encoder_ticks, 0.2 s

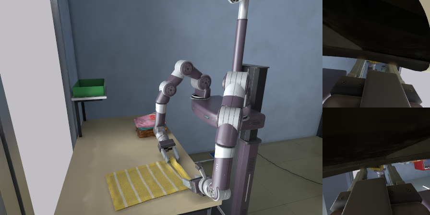R joints -6 54 72 49 -94 -64 -174, 329 41 22, -11 89 -44, -99 -12 1, 57. L joints 48 60 62 47 -135 -71 -172, 306 239 22, 10 -90 -43, 99 11 0, 58. Torso joints 792. Base. Camera 665 966 639, -26 -92 -30, -96 28 0
1982,2664,2867,2603,980,1317,71,57,2596,2735,2755,2587,513,1236,92,58,792,0,0,2048

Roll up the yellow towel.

1983,2667,2864,2601,978,1317,75,57,2596,2735,2755,2587,513,1236,93,58,792,0,0,2048
